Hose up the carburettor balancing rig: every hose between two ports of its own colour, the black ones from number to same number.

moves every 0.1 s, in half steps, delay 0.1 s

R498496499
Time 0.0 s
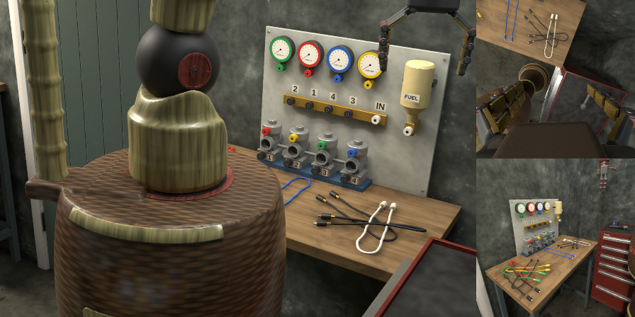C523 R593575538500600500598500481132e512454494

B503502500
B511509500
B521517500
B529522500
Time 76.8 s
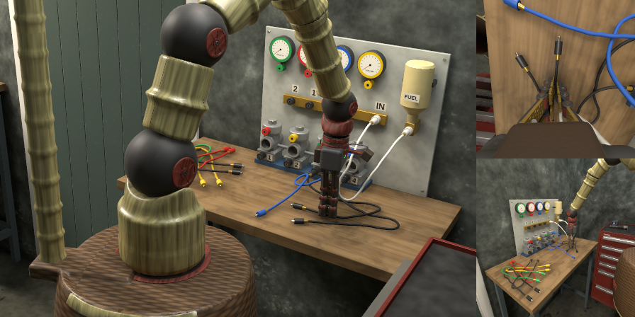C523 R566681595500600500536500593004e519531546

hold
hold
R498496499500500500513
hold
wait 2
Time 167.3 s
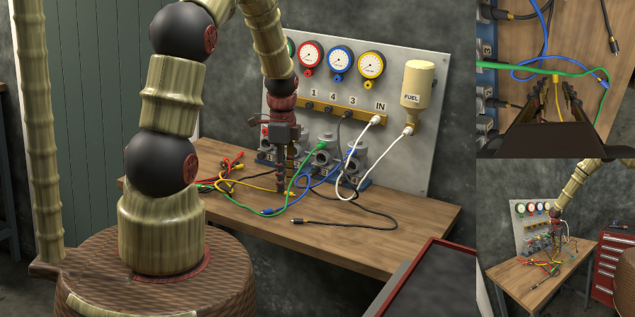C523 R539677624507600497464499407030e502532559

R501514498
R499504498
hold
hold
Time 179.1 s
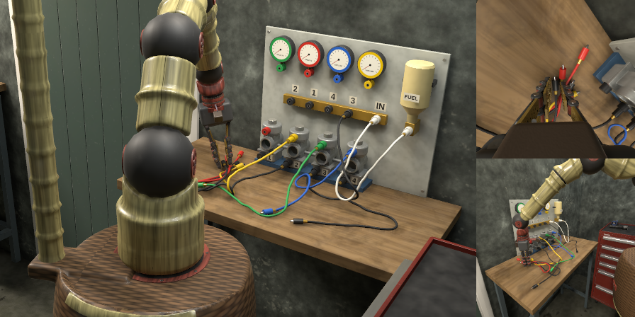C523 R497680669517598504597482519020e478548583

hold
hold
hold
hold
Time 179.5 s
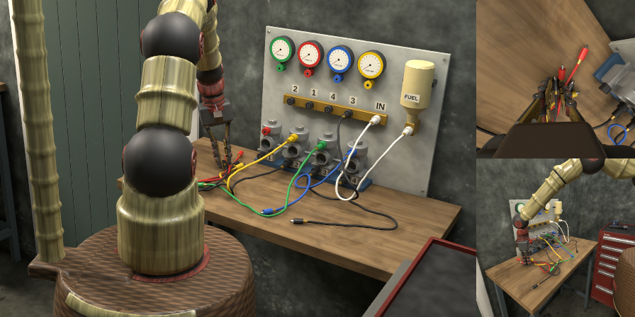C523 R497680669517598504597482519014e478548583

hold
hold
hold
hold
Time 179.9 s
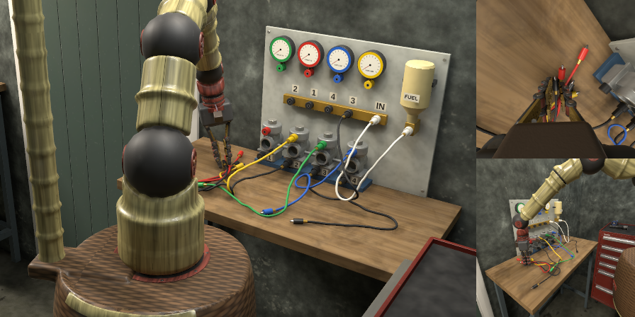C523 R497680669517598504597482519014e478548583

hold
R495474495
R484448494
R461420494501508502500
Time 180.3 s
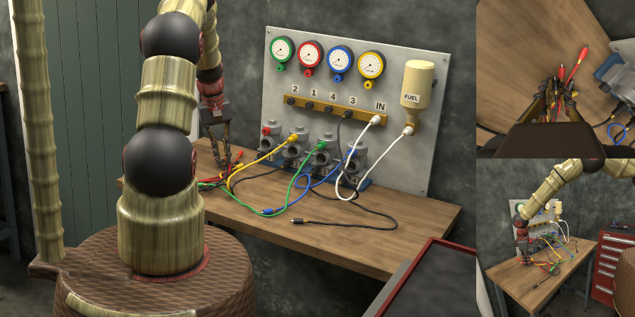C523 R497678669517598504597482519013e478547582

R437410489501518502500
R413402490501528502500
R395404486501534502500
R388412473501538504500
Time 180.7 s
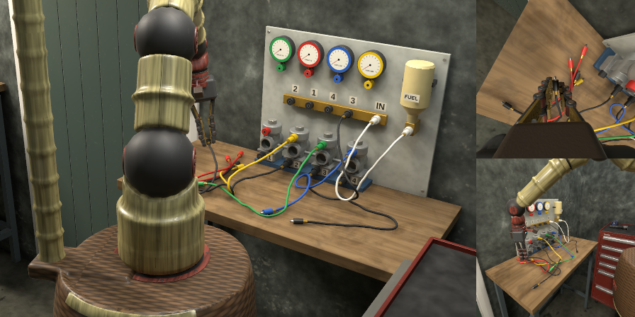C523 R483660668517599503598483506013e472538576

R391418454501542504500
R403436422502546506500
R419454395503548505500
R440478371503550505500
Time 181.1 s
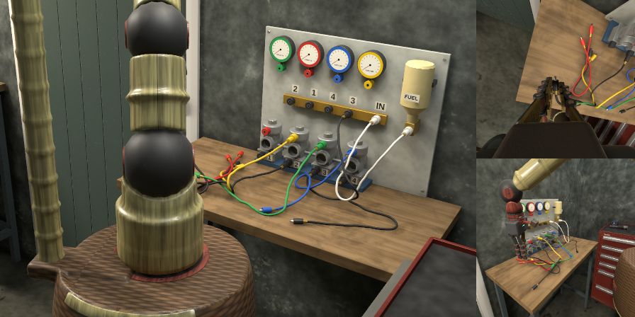C523 R462646657515599500596486477013e463528566

R455490359503554503500
R464502354503556503500
R466504354503556503500
R478506353503558503500
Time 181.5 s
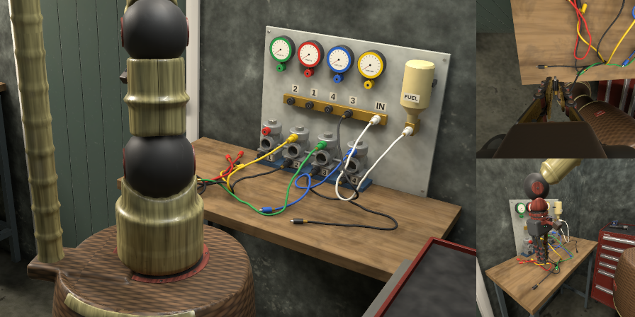C523 R452645630513599500582489444013e461517548

R497508354502558501500
R535516363502558501500
R569520377504558501500
R602524397504558499500
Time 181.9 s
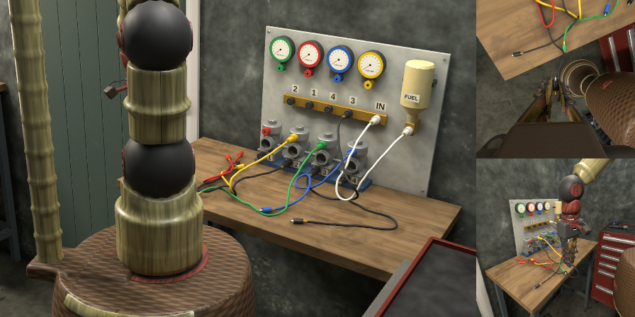C523 R454648602511599498554493416013e463510529

R619526416503558497500
R627528432503556497500
R632530443503554495500
R636534459503550495500
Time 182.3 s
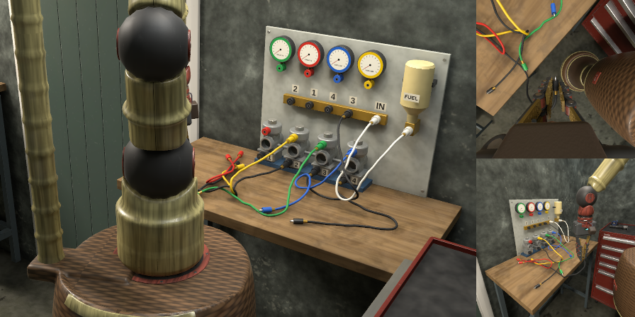C523 R477653587509600498518496402013e470508517

R640536474503548495500
R642538490502544493500
R642540498502542493500
R636542498502538493500
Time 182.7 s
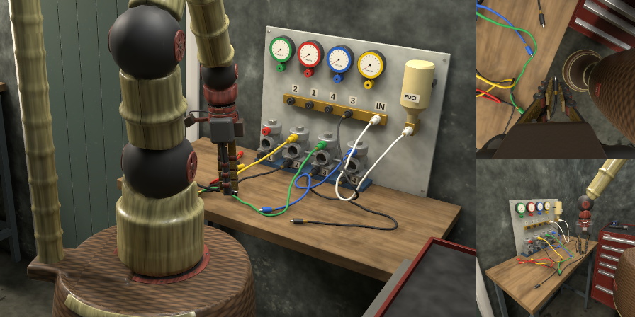C523 R501660582510599496489497401013e478510521

R627542494502532493500
R599552491502524493500
R566562491500518494500
R531558494501510496500
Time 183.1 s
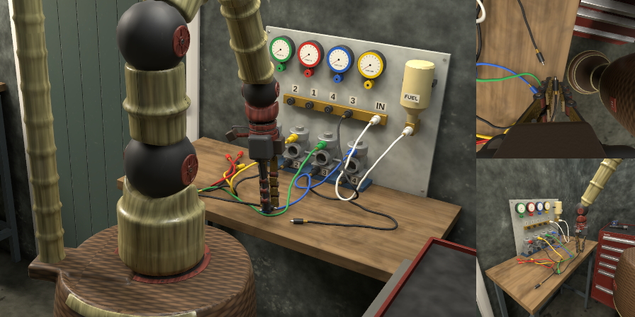C523 R526669582511599495466499406013e489516530

R512544497
R501522498
hold
R500498500
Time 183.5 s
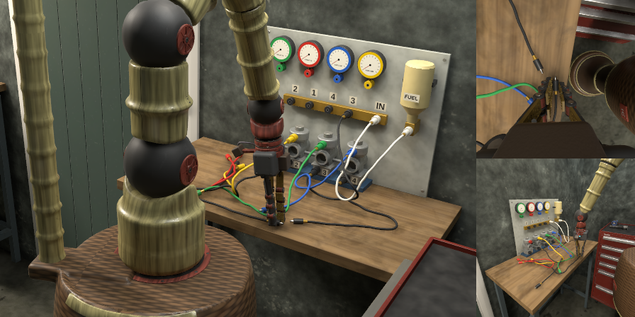C523 R530679581512599495462500408013e494522536

hold
hold
hold
hold
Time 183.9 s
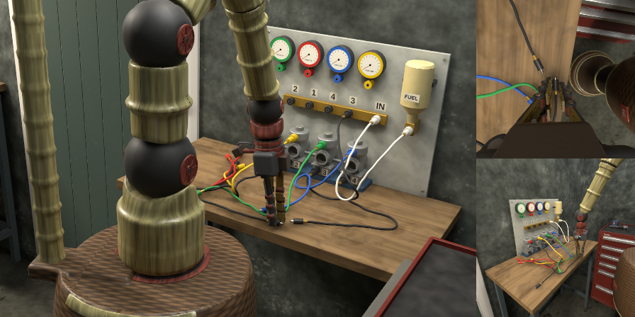C523 R530679581512599495462500408013e494522537

R498496499
hold
R498498499
hold
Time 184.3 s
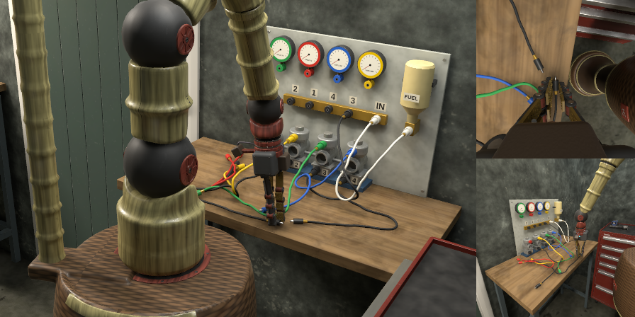C523 R530679581512599495462500408013e494522537

hold
hold
hold
hold
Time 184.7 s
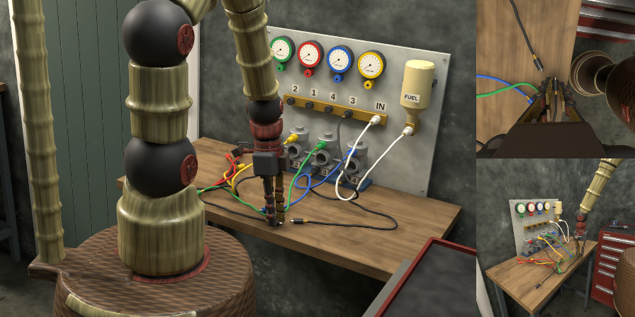C523 R530679581512599495462500407013e494522537

hold
hold
hold
R499496498500502500513
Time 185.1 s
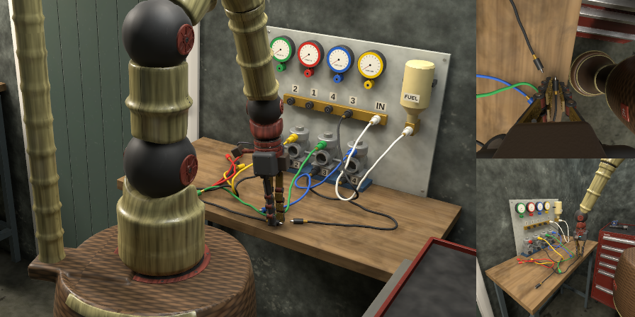C523 R530679581512599495462500407013e494522537

hold
hold
hold
hold
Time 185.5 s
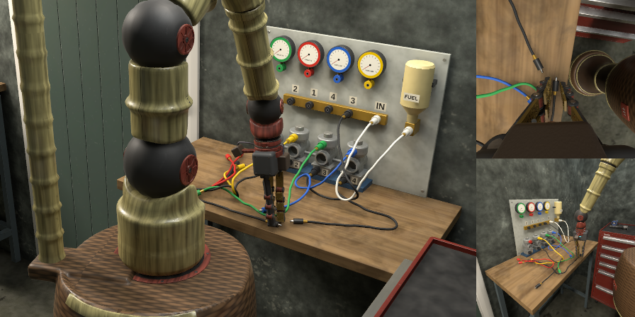C523 R530679581512599494461500408023e494522537

hold
R498492501
R489468507
R476444521500494500500
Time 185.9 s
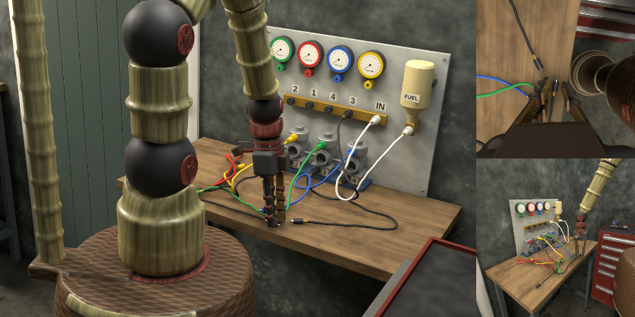C523 R530679581512599494461500408027e494522537

R454432545500476500500
R434438571501456502496
R422448597501436504500
R423460609500424506500
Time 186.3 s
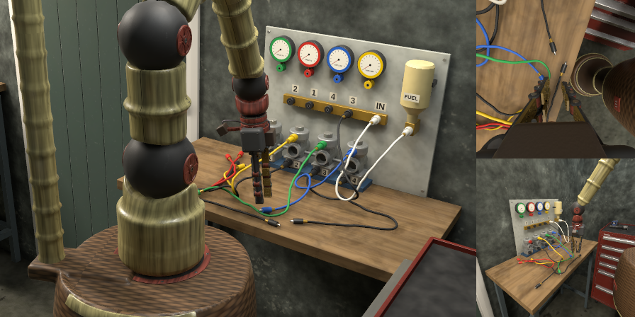C523 R520666592513599498481500402027e487516533

R432470611498416509500
R444476612500414508500
R454480609500414508500
R458484608498414509500
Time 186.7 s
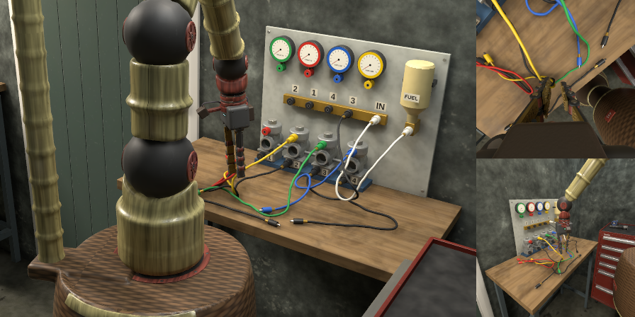C523 R507661615509600503537499407022e483517540

R462488609498412507500
R469490611498412507500
R478494615497414505500
R486496621497414505500
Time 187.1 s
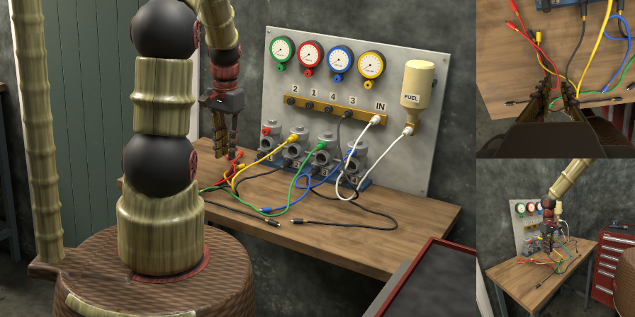C523 R499658637503600503583499444022e482522553

R498504629497414503500
R512510633497416503500
R520518627499428502500
R523524612501442502500
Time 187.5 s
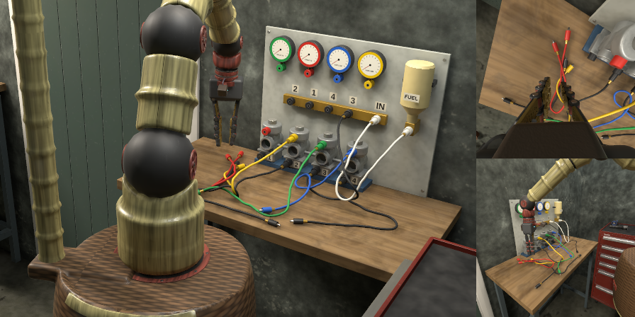C523 R499660663500600500600500500023e484534571

R518530578500462500500
R512536546502478499500
R506532521
R503524510
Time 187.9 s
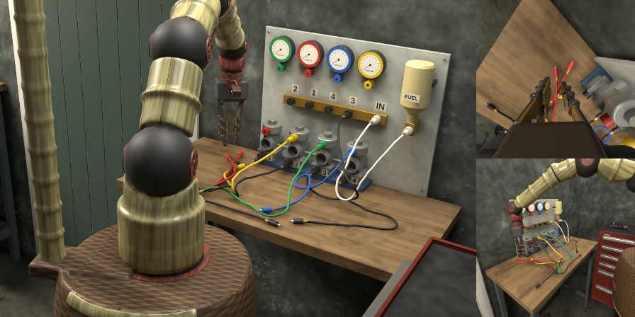C523 R502667679500600499597501524022e486549585

R501514504502500499500
R500508500
R502502499
hold
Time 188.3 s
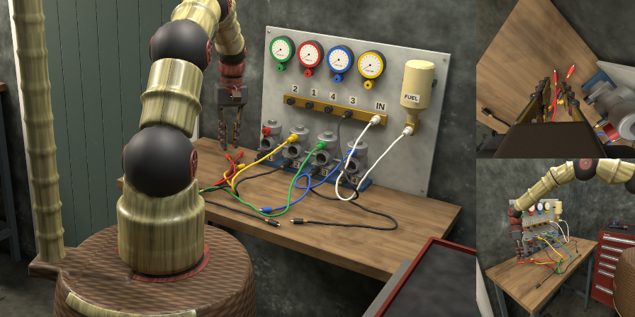C523 R502670680500600500597500524022e486552587

R501496498
hold
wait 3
R503496495
hold
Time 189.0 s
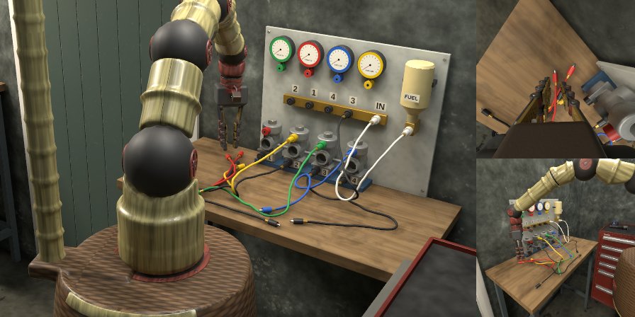C523 R502670680500600500597500524023e486552587

hold
hold
R502502499500500500497
R500522506
R497544511
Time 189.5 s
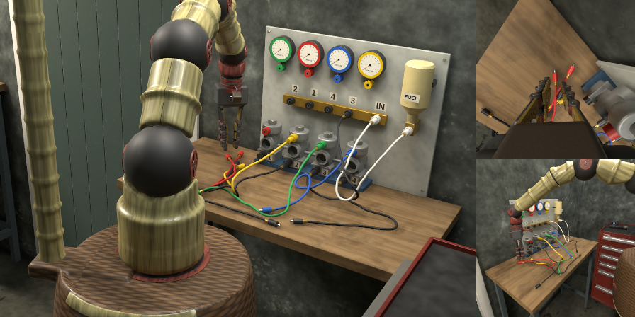C523 R502671680500600500597500524023e486552587

R496552509
R499540504
R502518499
hold
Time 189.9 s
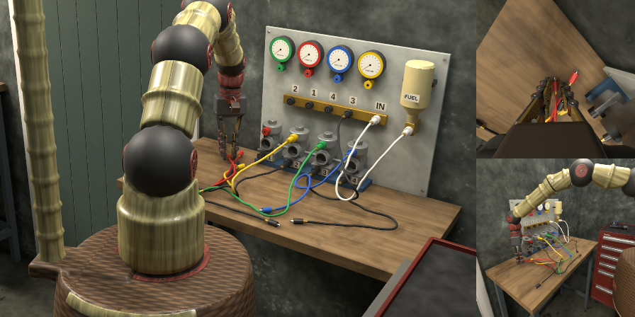C523 R501680682500600499597500524019e487559590

R501496496
R501496496500500500481
R501498498
hold
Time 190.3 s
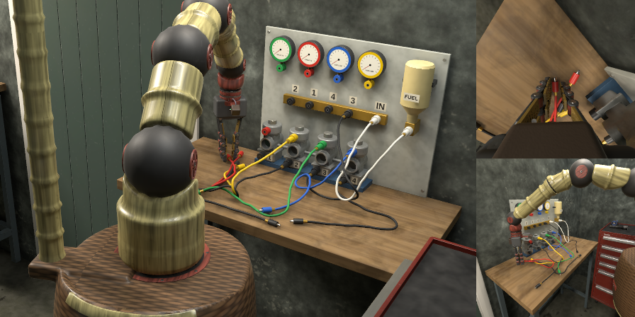C523 R501681682500600500597500524020e487559591

hold
hold
hold
hold
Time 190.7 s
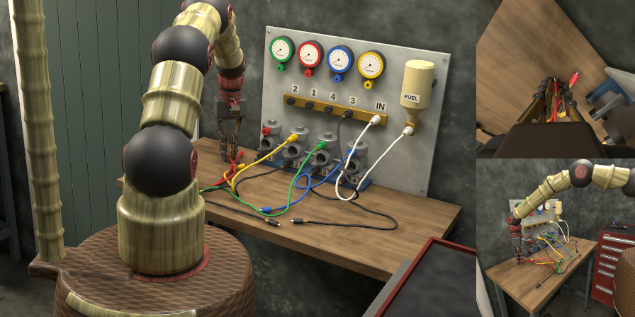C523 R501681682500600500597500524014e487560591

hold
hold
hold
hold
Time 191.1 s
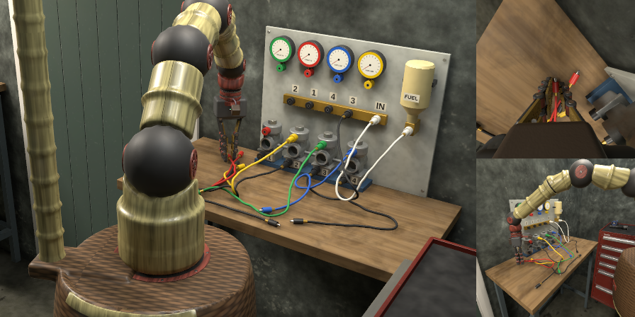C523 R501681682500600500597500524013e487560591

hold
R497470497
R490442494502498501500
R465412493502490501500
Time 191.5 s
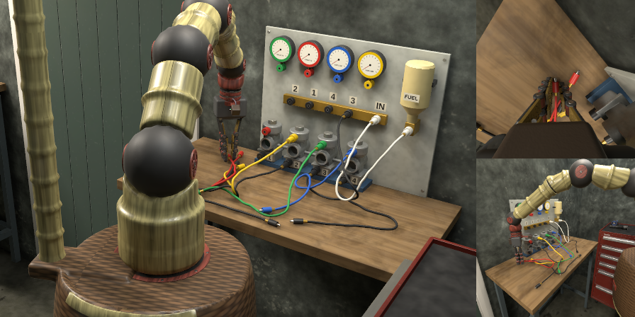C523 R501680682500600499597500524013e486559590

R438408483502482501500
R407420483502476499500
R388448483502470501500
R382500489501468502500
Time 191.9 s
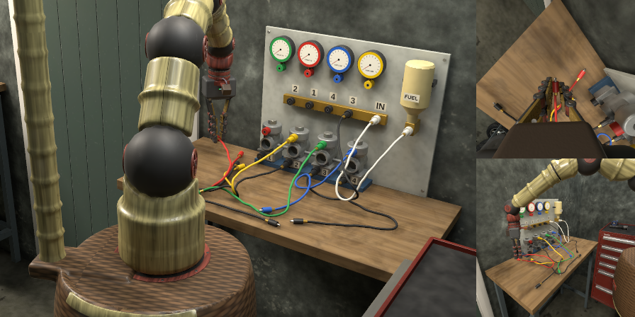C523 R490663680500600502594499534013e480547584

R388546498501468504500
R414578502501474504500
R443582502503480503500
R473566499503488503500
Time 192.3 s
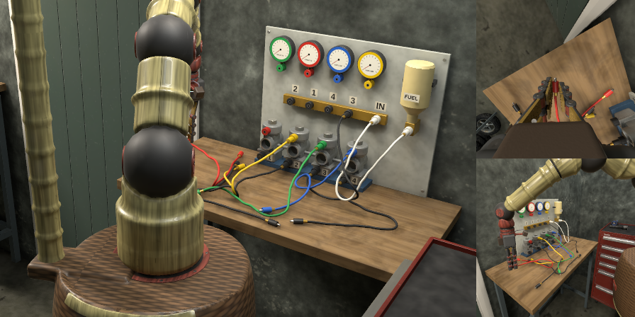C523 R468669679499600502585500553013e470549585

R491546496
R501520498
hold
R502496499
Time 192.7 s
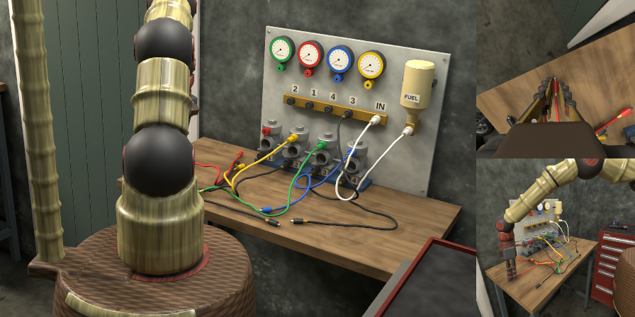C523 R464681679497600503582501558013e468554588

hold
hold
hold
hold
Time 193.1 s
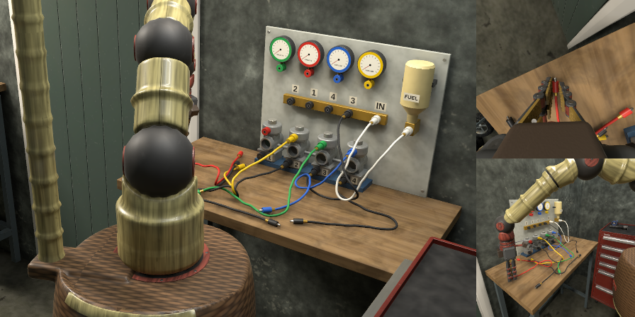C523 R464681680497600503582500558013e468554588

hold
R501496498502500499513
hold
R501496498500500500500
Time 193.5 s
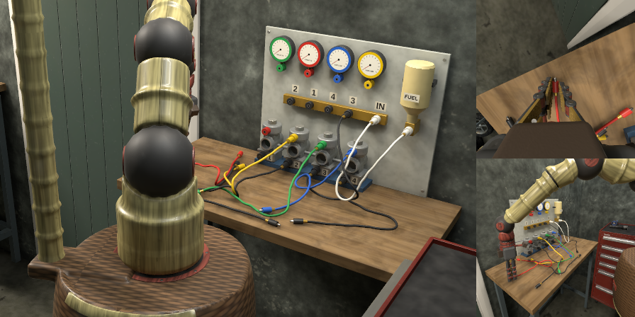C523 R464681680497600504582500558013e468554588

hold
R501496498
hold
R503488497
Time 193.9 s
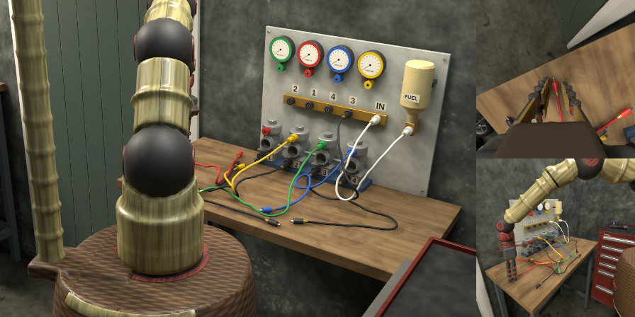C523 R464681680497600504582500558026e468554588

R509468496
R524448498500506500500
R555440498500520500500
R587448500500538500504
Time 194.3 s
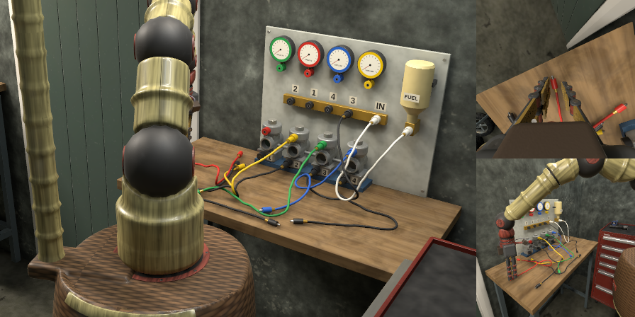C523 R465676680497600504582500557026e469551586

R608460501502558499500
R612470502502570499500
R610474503500574500500
R606476504500572500500
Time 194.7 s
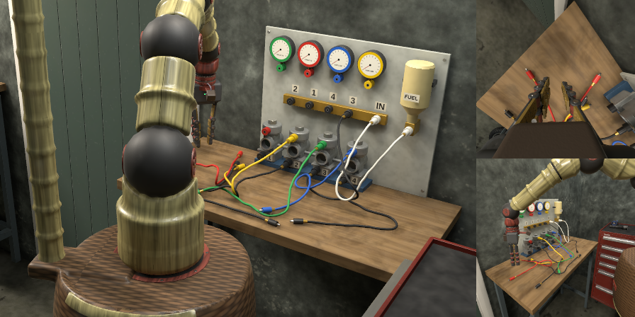C523 R482668680498600505595500530027e478547584

R600480503502562499500
R585492501501546498500
R558508500499528498500
R533520502500514500500
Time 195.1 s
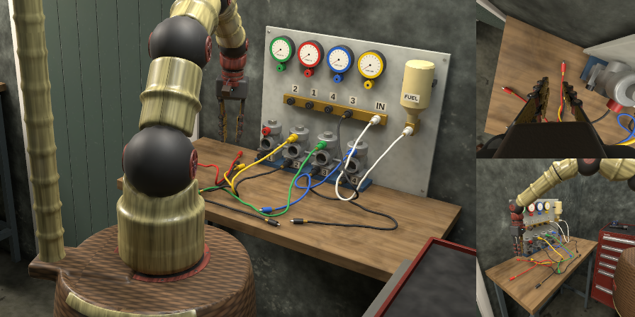C523 R504664681501600506598501481030e487548583

R514526505
R508520506
R503512503
R502504501
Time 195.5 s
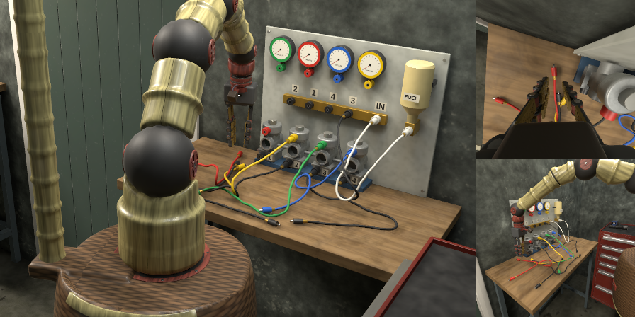C523 R509669682501600505597501475030e490552586

hold
hold
hold
R501510512501498498496
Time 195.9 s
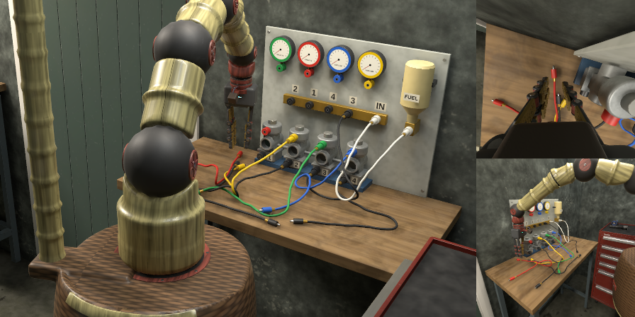C523 R509670683501600506597500475030e490553586

R503524526
R503540528
R503542520502498499500
R502534508
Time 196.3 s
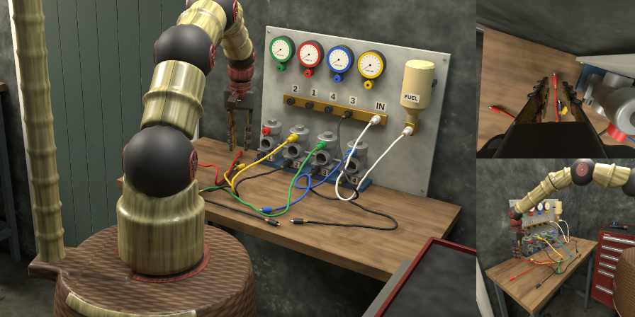C523 R510675687502600506597499476027e490559590

R500520500
R500506492
R498500484
R496498478
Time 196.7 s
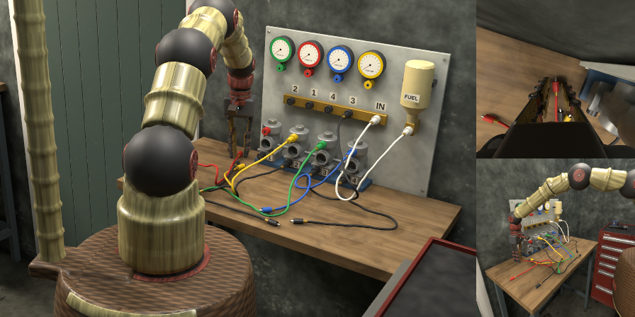C523 R510681688502600507597499477026e490562591

R496498478
R498498486
R500498492
hold
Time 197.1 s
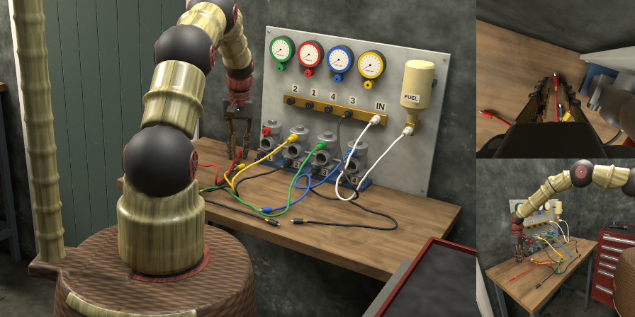C523 R509681685502600507597500477026e490559590

R501498496500500500474
hold
hold
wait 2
R501498498
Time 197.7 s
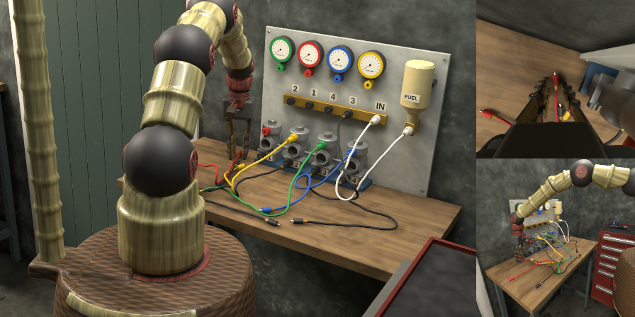C523 R509681685502600507597500477023e490559589

hold
hold
hold
hold
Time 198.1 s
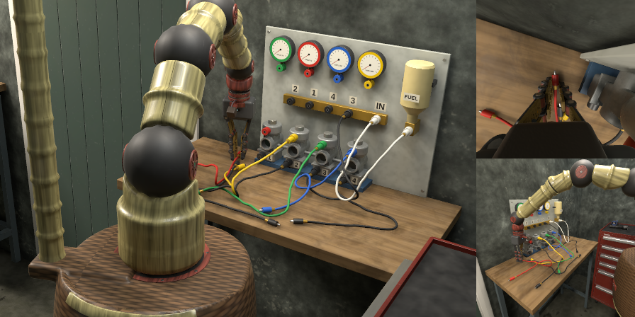C523 R509681685502600507597500477014e490559590

hold
hold
hold
hold
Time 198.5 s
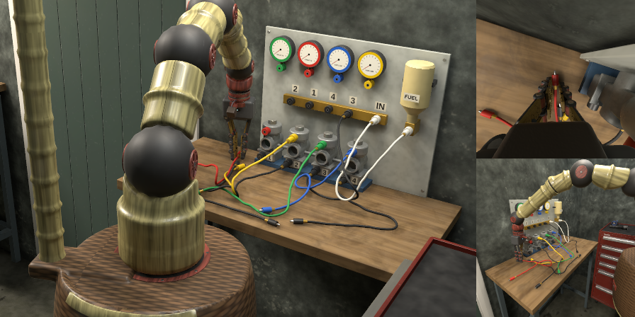C523 R509681685502600507597499477013e490559590

R500474494
R499452488
R496424470500508500500
R494414446500514500500
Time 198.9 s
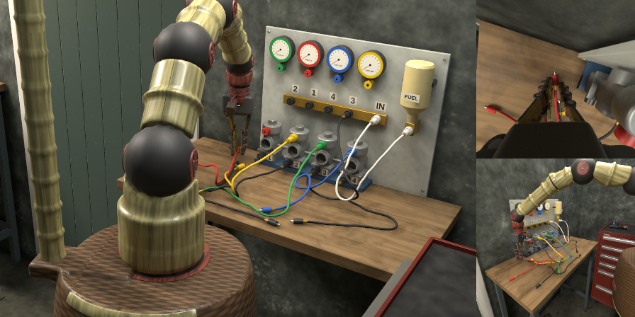C523 R509677684502600507597499477013e489556588

R498412422500524500500
R506420403500530500500
R516438393498532501500
R526454394498528501500
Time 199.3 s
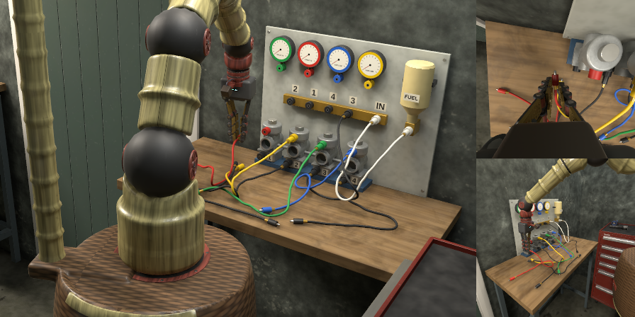C523 R508659668504600508592500460013e487539575

R533472411498522501500
R536482439498516501500
R538490478498510501500
R534496510
